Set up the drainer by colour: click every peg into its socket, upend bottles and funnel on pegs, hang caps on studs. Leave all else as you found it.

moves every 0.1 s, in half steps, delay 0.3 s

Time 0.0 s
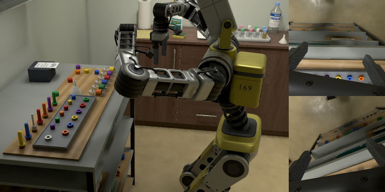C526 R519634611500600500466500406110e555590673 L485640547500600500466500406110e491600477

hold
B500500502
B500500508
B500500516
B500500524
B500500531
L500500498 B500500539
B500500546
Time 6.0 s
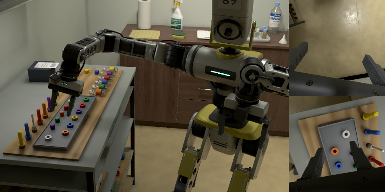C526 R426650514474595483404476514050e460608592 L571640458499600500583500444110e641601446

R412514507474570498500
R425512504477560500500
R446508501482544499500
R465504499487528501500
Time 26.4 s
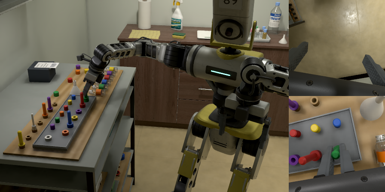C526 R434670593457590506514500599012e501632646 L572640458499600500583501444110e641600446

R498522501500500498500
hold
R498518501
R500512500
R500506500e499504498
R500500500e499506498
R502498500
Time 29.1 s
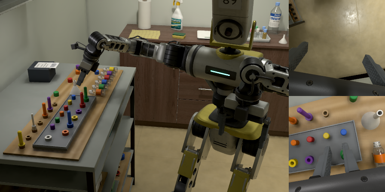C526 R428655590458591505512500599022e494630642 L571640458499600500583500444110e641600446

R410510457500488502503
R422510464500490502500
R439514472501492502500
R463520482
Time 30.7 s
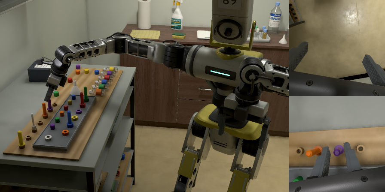C526 R397667575458591499498500600028e474620625 L571640458500600500583500444110e641601446

hold
R500500500
hold
R500500500500498500472
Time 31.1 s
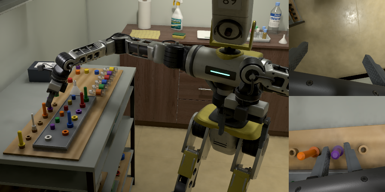C526 R397674575458591499498500600028e474620625 L571640458500600500583500444110e641601446

hold
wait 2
R500496500
R500480500
R502460499
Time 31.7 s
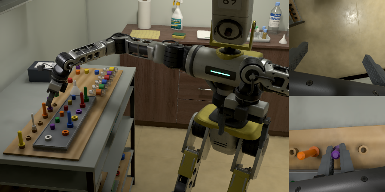C526 R397674575458591499497500600012e474620625 L571640458500600500583500444110e641601446

R514446495
R532442489500498500500e510510509
R560460482500494500500
R587482474500492500500
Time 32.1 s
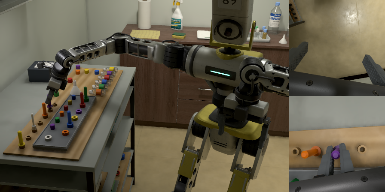C526 R397671575458591499497500600012e474620625 L571640458500600500583500444110e641601446

R599494469500492500500
R600498470500490498500
R587502474500492498500e518512517
R567508478500494498500
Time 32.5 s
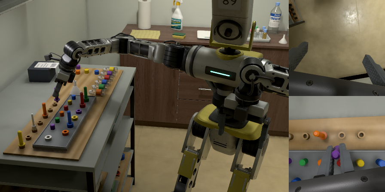C526 R410661572457590497493500600012e477622629 L571640458500600500583500444110e641601446

R541516486
R520524495500498498500
R506518500
hold
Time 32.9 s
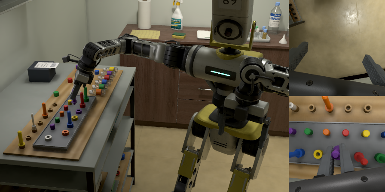C526 R426660567457590495488500599012e481624633 L571640458500600500583500444110e641601446

hold
hold
R500510498
R500518498
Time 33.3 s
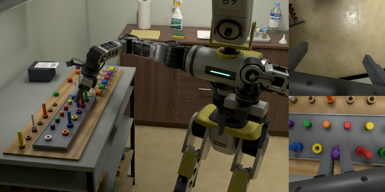C526 R430664565458591495487500599012e482624634 L571640458500600500583500444110e641601446

R500522500
R500520500
R498520500
R498524500500500500500
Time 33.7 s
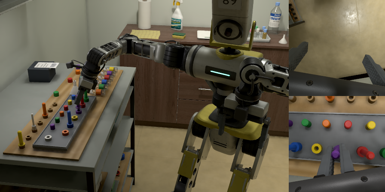C526 R430666565458591495487500599012e482624634 L571640458500600500583500444110e641601446

R498526500
R496530501
R496528501
hold
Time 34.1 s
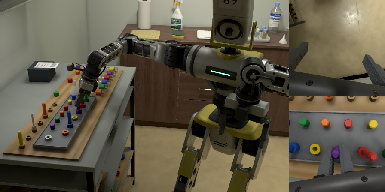C526 R430669565457590495487500599012e482624634 L572640458499600500583501444110e641601446

hold
R498516500
R500508500
R500504500
R500500500
R500498500
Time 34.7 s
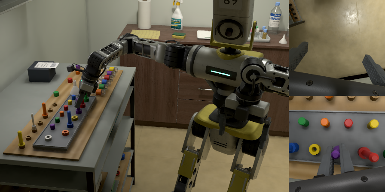C526 R430670565457590494487500599012e483624634 L572640458499600500583501444110e641601446

hold
hold
R502498500500500500510
hold
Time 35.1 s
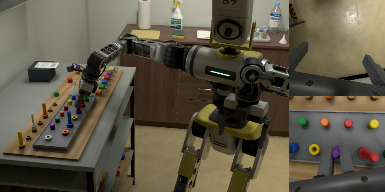C526 R430670565458591494487500599012e483624634 L571640458500600500583500444110e641601446

hold
hold
hold
hold
R482496498
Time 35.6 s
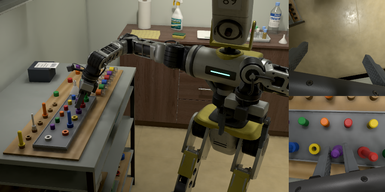C526 R430669565458591494487500599022e483624634 L571640458500600500583500444110e641601446

R462490497500500500503
R436484492
R418478492500500500504
R407476491
R405474491
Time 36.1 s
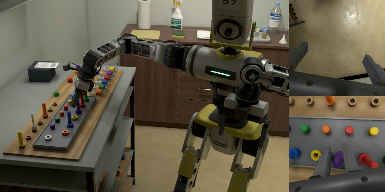C526 R425668565458591494487500599025e481623633 L571640458500600500583500444110e641601446

R416476491
R430480493
R450486496
R468490496
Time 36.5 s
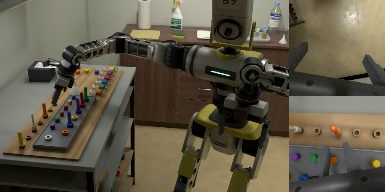C526 R405663562459591494487500599026e473620624 L571640458499600500583500444110e641601446

R484496498500502502500
hold
hold
hold
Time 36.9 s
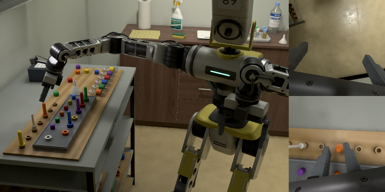C526 R396660561458591494487500599026e468618617 L571640458499600500583500444110e641601446

R500518502
R500536500
R500550500
R500552500
R500544500
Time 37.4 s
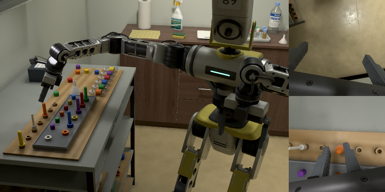C526 R395660561458590494487500599026e468618617 L571640458499600500583500444110e641601446

R500530500
R500516500
hold
hold
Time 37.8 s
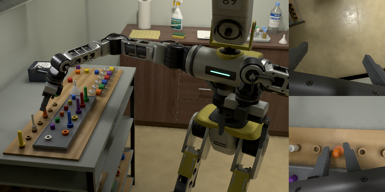C526 R395671561458591495488500599026e468619617 L571640458500600500583500444110e641601446

hold
R500498500500498500474
hold
R500500500500500500500
hold
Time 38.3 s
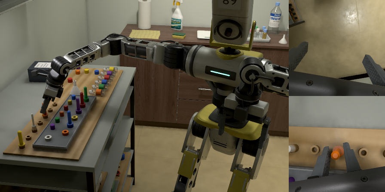C526 R395674561458591495488500599026e468619617 L571640458500600500583500444110e641601446

R500490500
R500470500
R506450493
R515440481500496500500
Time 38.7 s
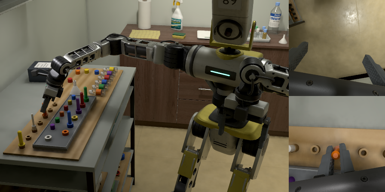C526 R395674561458591494487500599012e468619617 L571640458500600500583500444110e641601446

R531450458500492500500
R550474434500488500500
R562492417500484500500
R568498412500482500500
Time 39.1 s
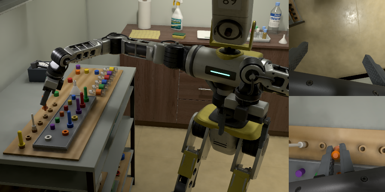C526 R397663559458590493485500599012e468618617 L571640458500600500583500444110e641601446

R568498410500482500500e484484467 Le502500500
R568500412500482500500
R561498421500484500500
R552504435500486498500
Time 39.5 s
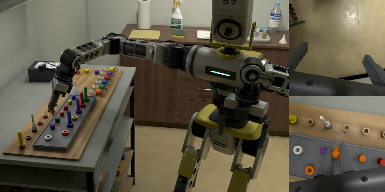C526 R411661541459590489473500596012e466617613 L571640458500600500583500444110e641601446

R535510453
R519520474500496500500
R508522492500498500500
hold
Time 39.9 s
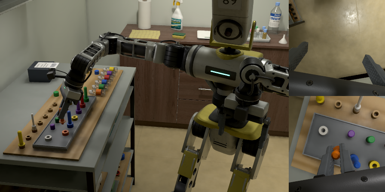C526 R422661527460590485464499593012e463614605 L571640458500600500583500444110e641601446

hold
hold
R500510500
R500518498
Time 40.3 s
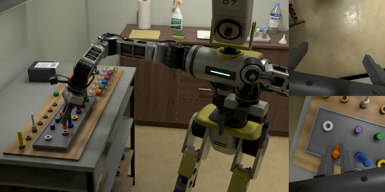C526 R425664523460590484462500593012e462614603 L571640458500600500583500444110e641601446

R500522498
R500518500
R498520501
R498526501
R498528500
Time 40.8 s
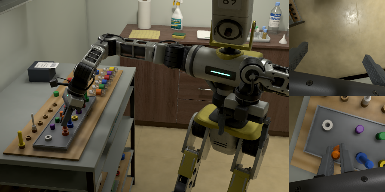C526 R425667523460590484462500593012e462615602 L571640458500600500583500444110e641601446

R496532499
R496532499
hold
hold
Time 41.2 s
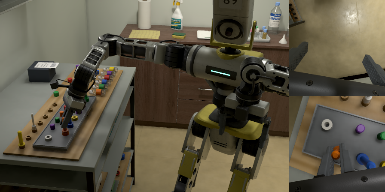C526 R425669523459590484462500593012e462615602 L572640458499600500583501444110e641600446

R498516501
R500510502
R500504500
R502498500
hold
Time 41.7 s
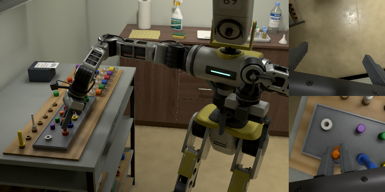C526 R425670523460590484462500593012e462615602 L571640458499600500583501444110e641601446

hold
hold
R502498500500500498510
hold
hold
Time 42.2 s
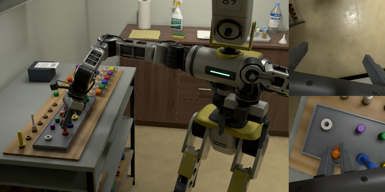C526 R425670523460590484462500593012e462615602 L571640458500600500583500444110e641601446

hold
hold
hold
hold
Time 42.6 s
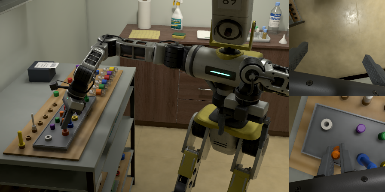C526 R425670523460590484462500593020e462615602 L571640458500600500583500444110e641600446

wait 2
R500482500
R498462500
R496438501
R491426504
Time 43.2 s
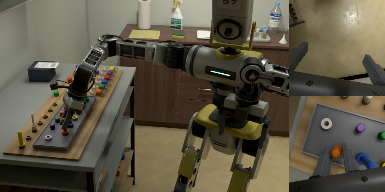C526 R425669523461591484462500593022e462615602 L571640458500600500583500444110e641601446

R473432510500502500500
R452452517500504500500e500484494
R428478523500504500500
R412498529500506500500
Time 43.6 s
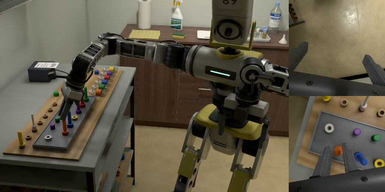C526 R424657523461591484462500593022e462613602 L571640458500600500583500444110e641601446

R407512532500506500500
R410514529500506502500
R424514524
R442516518500504502500
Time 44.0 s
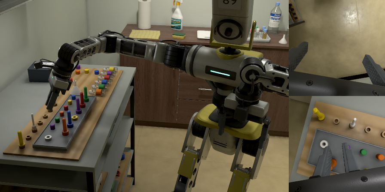C526 R412651527461591485465500594022e462612601 L571640458499600500583500444110e641600446

R467520510
R486522505
R498516501
hold
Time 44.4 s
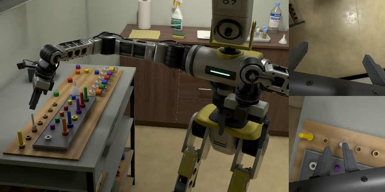C526 R395654533460591486468500595022e460612597 L571640458499600500583500444110e641600446

hold
hold
R500518500
R500536500
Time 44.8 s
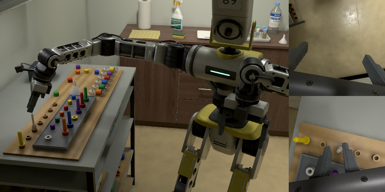C526 R392658534459590486469500595022e460613597 L571640458499600500583500444110e641600446

R500552500
R500556500
R500546500502502499500
R500530500
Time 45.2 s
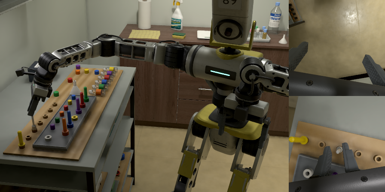C526 R392661534459590486469500595022e460614597 L571640458499600500583500444110e641600446

R500514500500500500500
R502506500
hold
hold
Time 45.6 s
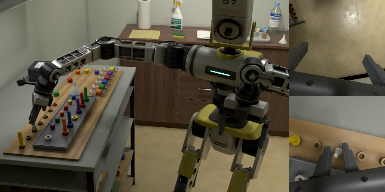C526 R392671534460591488470499595022e460616596 L571640458500600500583500444110e641600446

R498498500500500500478
hold
R500500500
hold
hold
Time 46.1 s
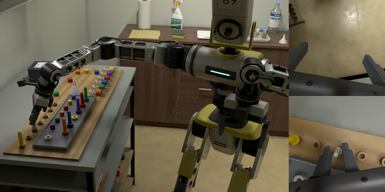C526 R392672534460591487470500595022e460616596 L571640458500600500583500444110e641600446

R500500500
hold
hold
R500496500
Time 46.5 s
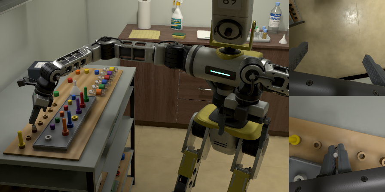C526 R392672534460591487470500595006e460616596 L571640458500600500583500444110e641600446

R500480500e500486498
R503464497e500486500
R514458485500498500500e500488498
R528466470500496500500
R548476448500494500500
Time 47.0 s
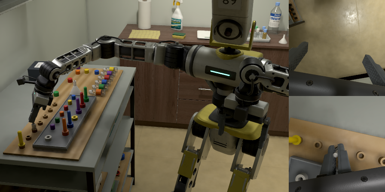C526 R392669534460591487470500595006e460615596 L571640458500600500583500444110e641600446

R564490434500492500500
R565496432500492500500
R554498441500494500500
R539498458500496498500
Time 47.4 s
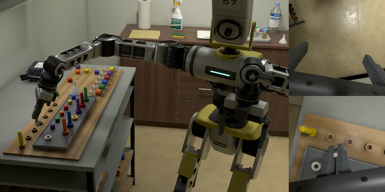C526 R400662526460591486466500594006e460613595 L571640458500600500583500444110e641601446

R525500473500496498500
R514502487
hold
R500500500
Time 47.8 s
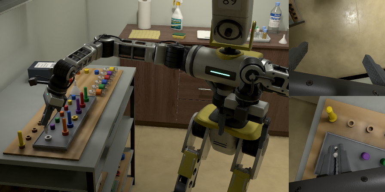C526 R410662515461591485463500593006e459612590 L571640458500600500583500444110e641601446

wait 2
R498510500
R498520500
R500522500
R500518500
